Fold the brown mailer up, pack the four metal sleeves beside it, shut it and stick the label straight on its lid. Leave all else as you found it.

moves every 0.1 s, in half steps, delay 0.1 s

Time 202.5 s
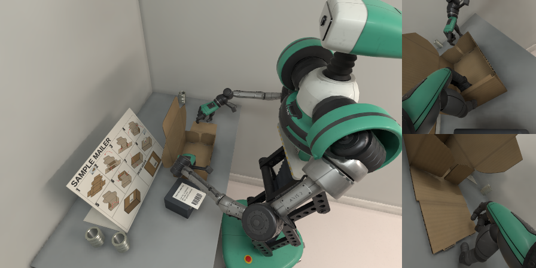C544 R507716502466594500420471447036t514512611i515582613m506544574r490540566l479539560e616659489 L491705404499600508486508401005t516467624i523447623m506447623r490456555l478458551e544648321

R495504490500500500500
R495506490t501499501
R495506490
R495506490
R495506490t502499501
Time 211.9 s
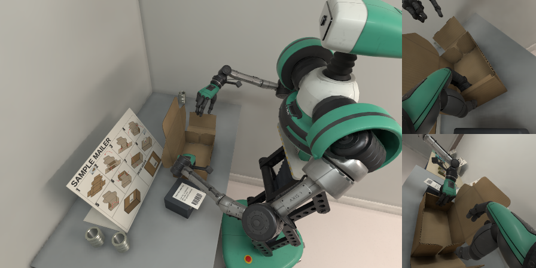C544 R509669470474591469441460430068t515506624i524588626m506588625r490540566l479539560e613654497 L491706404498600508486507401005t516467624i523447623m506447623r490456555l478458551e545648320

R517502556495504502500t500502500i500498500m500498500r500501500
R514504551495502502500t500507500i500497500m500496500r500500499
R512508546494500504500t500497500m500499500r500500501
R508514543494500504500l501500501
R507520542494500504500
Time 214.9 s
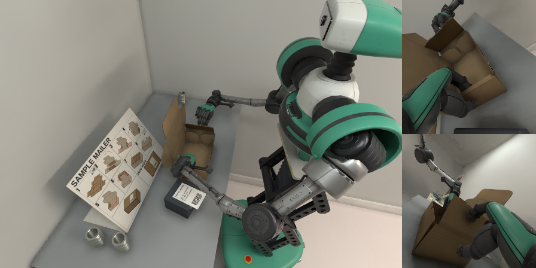C544 R506693465469562428475422443062t515508624i523585626m506585625r490540566l479539560e595665482 L491706404498600508486507401005t516467624i523447623m506447623r490456555l478458551e545648320

R481500456512486496500
R482500460515488494500
R487498476510494495500
R494500494505498498500
Ri501501499
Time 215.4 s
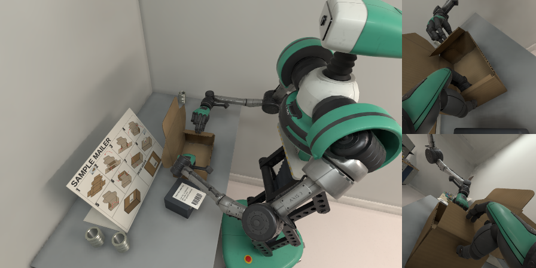C544 R503693457477570432477428434063t515507624i523585626m506585625r490540566l479539560e592665482 L491706404498600508486507401005t516467624i523447623m506447623r490456555l478458551e545648320

hold
R496504501i500498500m500497500
R496510499510498495500i500492500m500492500
R497518497522496493500i499487501m500488500
R497520497526496492500i500487500m500488500e503492522
R497520497526496492500t500502500i500496500m500495500
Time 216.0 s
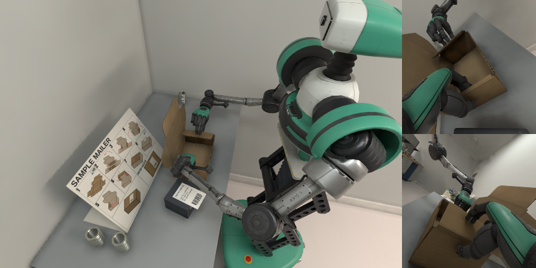C544 R503695457480575437477434429057t515507624i524578625m506579625r490540566l479539560e592664483 L491706404498600508486507401005t516467624i523447623m506447623r490456555l478458551e545648320

R496520499529496491500t501521498i499494499m500493498r500500499l500500498
R496520499530496491500t501523498i499495499m500493498r500500497l500500497
R496518499530496491500t500514498m500494498
R497516497528498493500t500503500m500496500l500500498
R497516497528498493500r500501499
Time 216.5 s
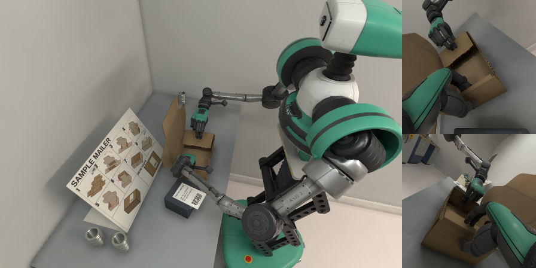C544 R503700457489590459475457413035t516521624i523570625m506572624r490540564l479539557e592662488 L491706404498600507486507401005t516467624i523447623m506447623r490456555l478458551e545648320

R497518497530498491500t500502500i500496500m500496500
R496516499530498491500t500503500m500496500
R497514501528498493500t500504500i500496500m500496500
R497510503516498495500t500504500i500497500m500497500
Rt500505500m500497500
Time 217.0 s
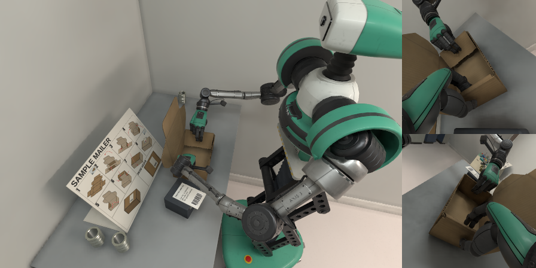C544 R504704457496599484475484405029t515523624i523566625m506567624r490541563l479539556e590659492 L491706404498600508486507401005t516467624i523447623m506447623r490456555l478458551e545648320

Ri500497500m500497500
Rt500505499i500496499m500496499
Rt500507499i500495499m500495499r500500499
Rt500508498i500495499m500494498r500501498l500501498
Rr500500497l501501498
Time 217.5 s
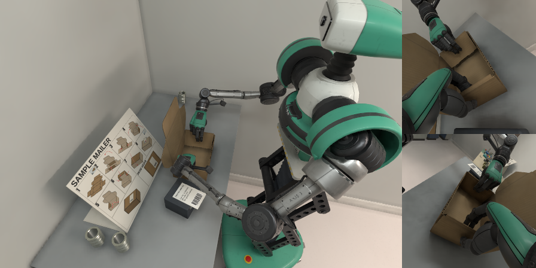C544 R504704458497599486475486404023t515526624i523564625m507565625r490541562l479539556e589659492 L491706404498600508486507401005t516467624i523447623m506447623r490456555l478458551e545648320

Rt500505499m500496499l501501498
Rt500507499i499496499m499496499r500501498l500501498
R496504501505500498500t501512497i499494498m499494498l500500499
R497508503511500498500t501514497i499493499m499493498r500501500l500500501
R497508503511500498500t501515496i499492498m500492497r500500501
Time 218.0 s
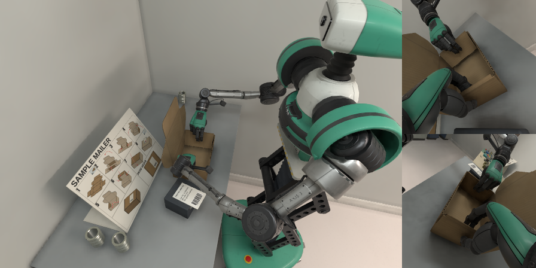C544 R504704458498599488475487404019t515528624i523562625m506563625r490542559l478541553e589659492 L491706404498600508486507401005t516467624i523447623m506447623r490456555l478458551e545648320

R498506506510500497500t501515496i499491498m500491497
R498506506508500496500t501515496i499491497
R497508508507500498500t502515495m499490496
Rt502516495i498490496
R499506508
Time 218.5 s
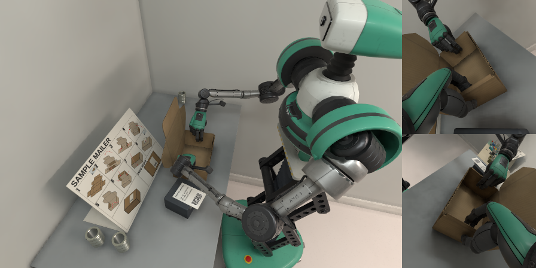C544 R504705458499600496475496403015t516531623i524561625m507562625r490542560l478541555e588658493 L491706404498600508486507401005t516467624i523447623m506447623r490456555l478458551e545648320

Rt501516494i498488496m499488495
Rt502517494
hold
Rt502518493i498487495m500487494r500500499l500500499
Rt502519493i498486495m500486494
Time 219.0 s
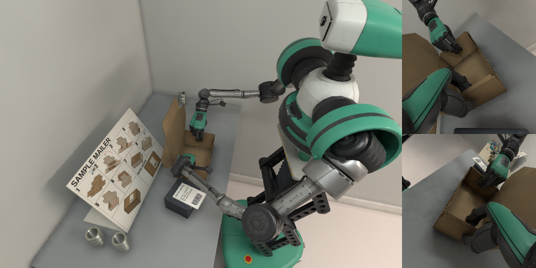C544 R504705459499600496475496403013t515533623i523561625m506562625r490542560l478541555e588658493 L491706404498600508486507401005t516467624i523447623m506447623r490456555l478458551e545648320

Rt502520493
Rt503521492i498485494m499485493
hold
R498504506498500499500t503523491i498484494m499485493
R499502508485500501500
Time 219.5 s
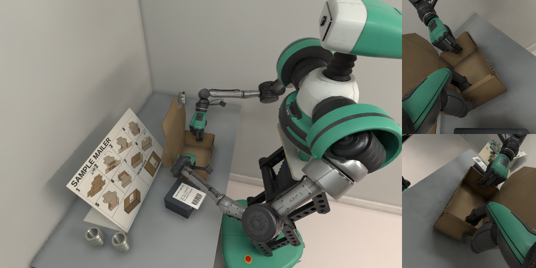C544 R504705459499600496475496403012t515533623i523560625m506561625r490542559l478541554e588658493 L491706404498600508486507401005t516467624i523447623m506447623r490456555l478458551e545648320

R499502510471500505500t503524490i497483493m499484492r499500499l500500499
R500502513465502509500t503525489m499483491
R500502513463502509500t504529487i496480492m499481491r500500499
R498502512461502508500
R498502512461500508500t504530487i496479491m499479490r500500499
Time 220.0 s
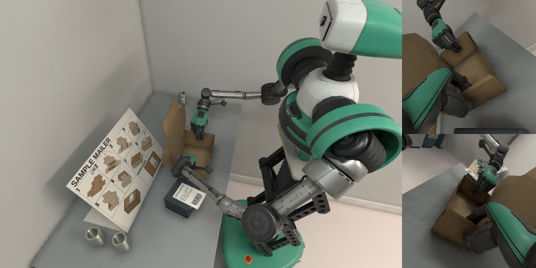C544 R504704459492595470476469408011t515534623i524559625m505560625r490542558l478541553e591660490 L491706404498600508486507401005t516467624i523447623m506447623r490456555l478458551e545648320

R498502512463500509500t505531486i496478490m500479488l501501499
R499502510470500507500
R497502503491502501500t506532484i501477489m496478487r500500499
R496502499512502496500
R495502496525500494500t507533484i501475488m498476486r500501499
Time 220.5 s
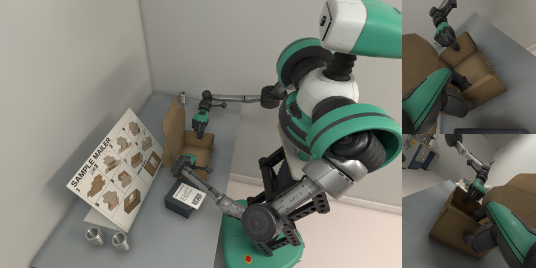C544 R504704460487586451478450416010t513535622i518559625m507560626r490542558l479542552e590662488 L491706404498600508486507401005t516467624i523447623m506447623r490456555l478458551e545648320

R496504494530500491500
R498506495530500491500t506534482m497476485l500500499
R498508495530500491500t507535482r500500499
R497508497529500491500
R497510497526500492500t507536481i497480490m498480488
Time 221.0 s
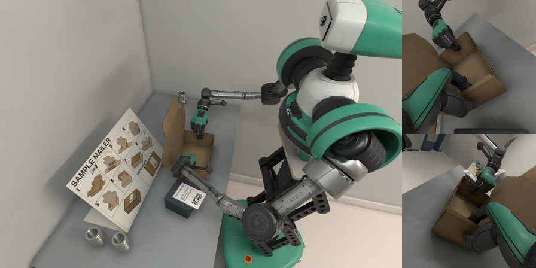C544 R504705460494597476476475406006t514535622i522555624m507556624r490543556l478542551e591659492 L491706404498600508486507401005t516467624i523447623m506447623r490456555l478458551e545648320

R498510499516500495500
hold
hold
Rt506533483i496483492m499483490
R497514501t505526489i497487494m499486493
R497520501t504520492i497490495m499489494
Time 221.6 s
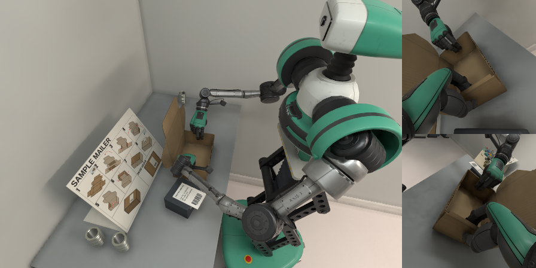C544 R504705459497599488475488404004t515535622i524554624m506555623r490543556l478542551e589658493 L491706404498600508486507401005t516467624i523447623m506447623r490456555l478458551e545648320

R497526501t504516494i498492496m500491495
R499530502t502516494i498494497m501494497
R499532502t502514496i499495499m501495498
R499534502t502512496i499496499 L503528499
R499536502t502511497m500496499
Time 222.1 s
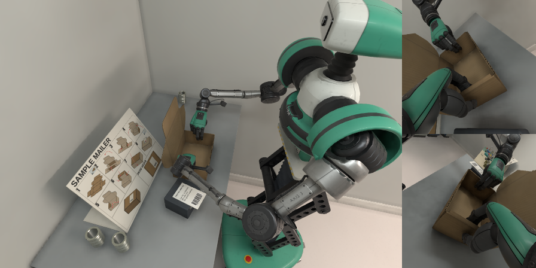C544 R504705459495599488476488404006t515534623i523554624m506555623r490544555l478542551e589658493 L491705404498600508486507401005t516467624i523447623m506447623r490456555l478458551e544648321

R499536502i500497499
R501538503t501511497m500497499
Rt501511497
Rt501511497m500498499
R501536503t501511497
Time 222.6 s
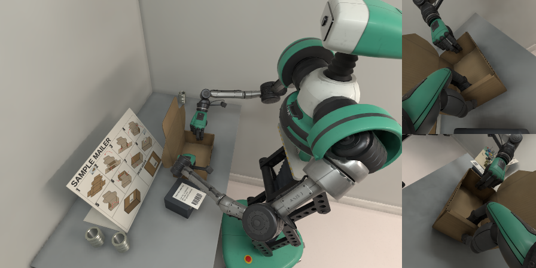C544 R504706459494599489476488404006t515533623i523553624m506554623r490544555l478542551e590659493 L491705404498600508486507401005t516467624i523447623m506447623r490456555l478458551e544648321

Ri500499499
Rt501511497
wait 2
Rt501505499i500499500m500499500
R501536503t500501500i500500501m500500501
R501538503t500501500i500499500m500499500
Rt500501500i500500499m500500499r500500501
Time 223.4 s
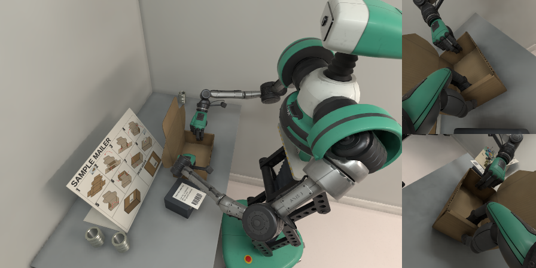C544 R503706459494599489476488404008t515531624i523553624m506554624r490543554l478542551e590659493 L491705404498600508486507401005t516467624i523447623m506447623r490456555l478458551e544648321

R502536505i500500499m500500499
R502538505t500503499
hold
Rt500505498
hold
Rt501506498
Rt501507499r500501503
R504538508
Rt501508499
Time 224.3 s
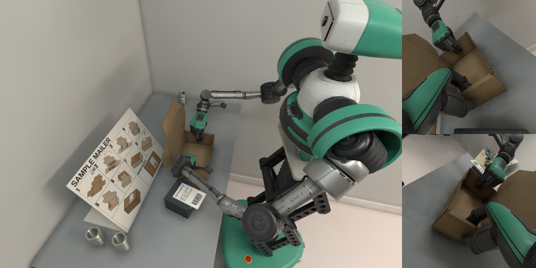C544 R503707459493599489476488404009t515530624i523553623m506554623r490543554l478542551e590659493 L491705404498600508486507401005t517466624i523447623m506446623r490456555l478458551e544648321

Rt500500499i500509501m500509501r499500504l500500501 Lt500489497i500502499m500502499
Rt500492500i501517502m500517502r499499506l500499504 Lt500501500i500501500m500501500
Rt500484500i501522502m500522502r499498511l501497504 Li500499500m500499500
Rt500478500i500522501m500522501r500497513l501499504 Lt500501500i500498500m500498500
Rt500480501i500519501m500519501r500499516 Lt500501500i500497500m500497500r500500501
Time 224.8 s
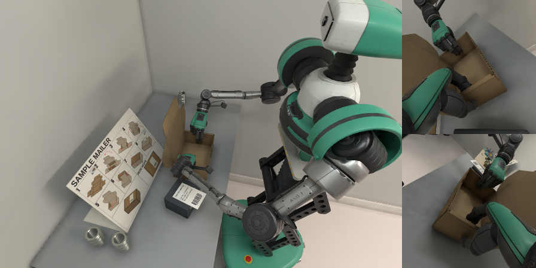C544 R503707459493599489476488404031t515523624i524569625m506569624r490543555l478540554e590659493 L491706405498600508486508401008t516469625i523447624m507446623r490456555l478458551e544648321

Rt500489500r500501516l501500502 Lt500502499i500496500m500497500
Ri500506500r500502515l500500502 Lt500507499i500490501m500489501r500501502l500502502
Rr500503516 Lt499514499i501484501m500484501r500502508l500501503
Rr499504515l500500502 Lt499517500i501480502m500480502r500504509l501502506
Rr499503515 Lt499517500i501479501m500480501r500503513l501501505
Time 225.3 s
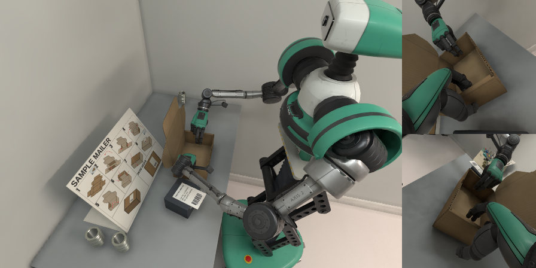C544 R504706460491599488475486404068t515505624i524588625m506588625r490539563l478540557e591659493 L492706405498600508486508401033t516479624i523432624m507431624r490458556l478459553e545648321

Rr499504515 Lt500513501i500483501m500484501l500500503
R498546493l501500501 Lt500507500i500490500m500490500r500500511l500500502
Rr499505515 Lt500503500r499500511l500500502
Lr499500511l501501502
R498544493 Lr499499512
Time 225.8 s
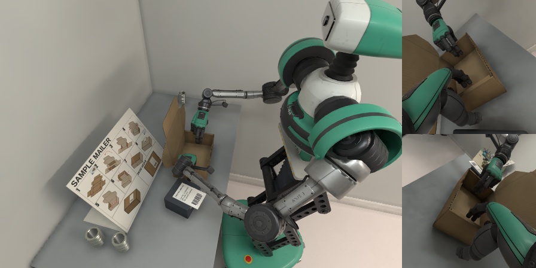C544 R504706460491599488475486404068t515505624i524588625m506588625r490539564l479540559e591659493 L492705404497600509487508401067t515494624i524412626m507412625r490461562l478460559e545648320

R496540492r500506515 L496526499r500498512
R496528492 L496520499r500497512
R496514494 L496512501r500496512
R495488496 L495494502r499495511
R494452498 L495468502r499496510
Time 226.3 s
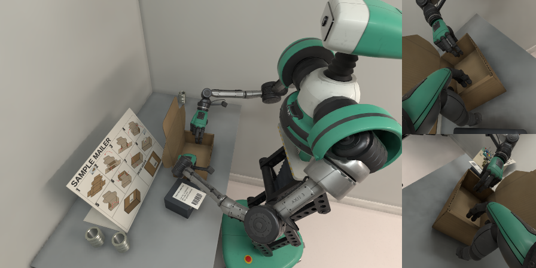C544 R504705460494599488475487404068t515505624i524588625m506588625r491541571l479540559e590658494 L492704404498600509487508401068t515495624i524412626m507412625r490461569l479461560e545648319

R494434498500500494500r499501506 L497448501r499496506
R497436501503502499500r500497492 L499440497499498497500r500500497
R503454503507508504500r501495490 L504448489500492500500r501502493
R506470506513516511500r501497490 L504456476499482504500r501502493
R507482511516522514500r500499495 L507464467497474508500
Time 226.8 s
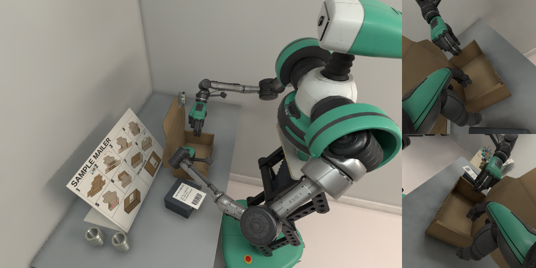C544 R503691461494599492471491405068t515505624i524588625m506588625r490540571l479540559e592656498 L491691403499600508491507401068t515495624i524412626m507412625r490459572l479461559e544645314

R506488513518526515500r500501497 L507470460499466510500r500500498
R505490516519528513500r500500498 L507478456499464510500r500500498
R504492520516530510500 L507484454499464510500r500500498
R503496535511530506500 L508490465499472508500
R502500556508530503500e529500495 L503496484499486504500r500501498
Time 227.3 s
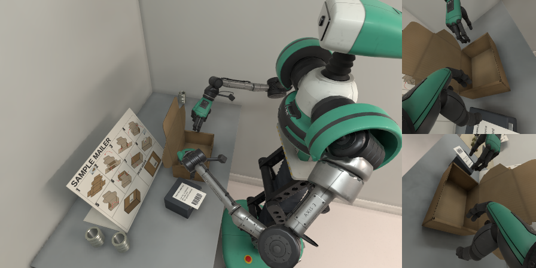C544 R504688465484598509450500413068t515505624i524588625m506588625r490540567l479540559e601655499 L492685392489599505519507402068t515495624i524412626m507412625r490459568l479461559e552643301

R499504576504532499500 L501500498
R495504594503532499500
R492504605503530499500
R491504607502528501500
R488502604502530501500
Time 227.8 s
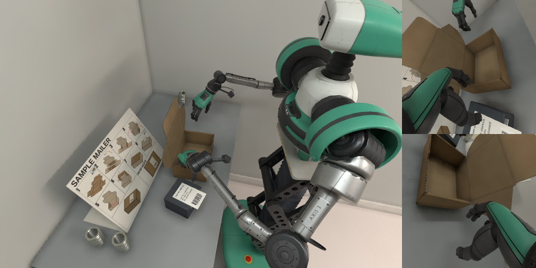C544 R503688487487598518428503431068t515505624i524588625m506588625r490540566l479540559e607654499 L493684390487599503525507403068t515495624i524412626m507412625r490460566l479461559e554642299

R482502602503532499500
R474504599503532499500
R469506597502532501500e469500504
R466506594502534501500e461500503
R462510593503534499500
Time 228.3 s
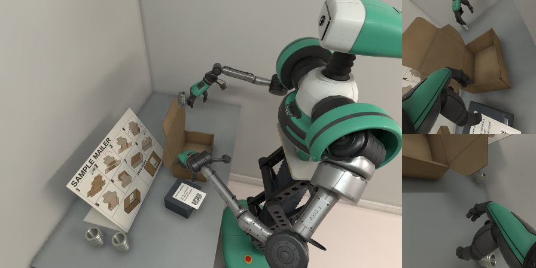C544 R498689514493597521411503455068t515505624i524588625m506588625r490540566l479540559e603652502 L493684390487599503525506403068t515495624i524412626m507412625r490460566l479461559e554642299

R456512593504534499500
R452514591504534499500
R446514589504534499500
R442516588504534501500
R437516586504534501500
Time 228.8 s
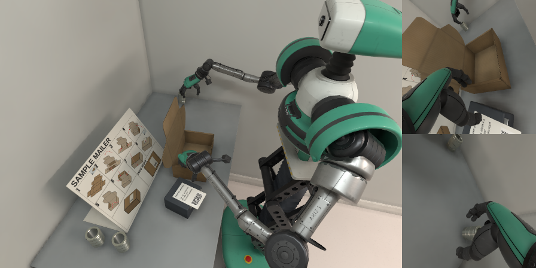C544 R487692540502597523401505485068t515505624i524588625m506588625r490540566l479540559e587649504 L493684390487599503525506403068t515495624i524412626m507412625r490460566l479461559e554642299

R434518583504534501500
R447512562504526501500
R473506529
R492500506504502501500
hold
